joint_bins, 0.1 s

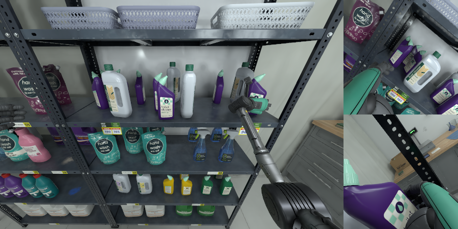R joints 49 15 -10 74 -45 -74 134, 687 -436 77, 91 -32 -26, -34 -94 -1, 78, tips 15 0 125, 21 93 126, 4 94 126, -13 93 122, -28 91 109. L joints -2 31 65 134 86 -86 64, 331 390 155, 55 -79 -26, -82 -57 0, 96, tips 15 36 106, 21 -130 107, 4 -131 108, -13 -131 105, -30 -123 86. Torso joints 430. Base. Camera 94 1 299, 89 1 -46, 1 -100 0

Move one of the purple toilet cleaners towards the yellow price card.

128 128 128 127 128 128 128 168 128 128 128 128 128 128 128 128 128 128 128 128 128 128 128 128 128 128 128 128 128 128 255 128 128 128 128 128 128 128 128 128 128 128 128 128 128 128 128 128 128 128
